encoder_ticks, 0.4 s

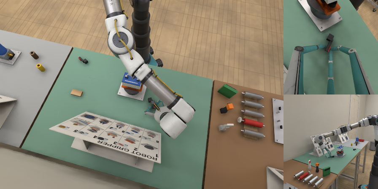R joints 68 21 -76 40 93 -105 -52, 568 -240 11, -54 18 -83, 32 95 0, 15, tips 0 -32 199, 6 2 198, -4 2 198. Torso joints 412. Base. Camera 773 -474 875, -32 22 -92, 51 86 2
2823,2283,1180,2499,3101,855,1452,15,0,-32,199,6,2,198,-4,2,198,412,0,0,2048

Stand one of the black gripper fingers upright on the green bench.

2822,2289,1182,2512,3102,855,1458,11,0,-31,199,2,1,198,-2,2,197,411,0,0,2048
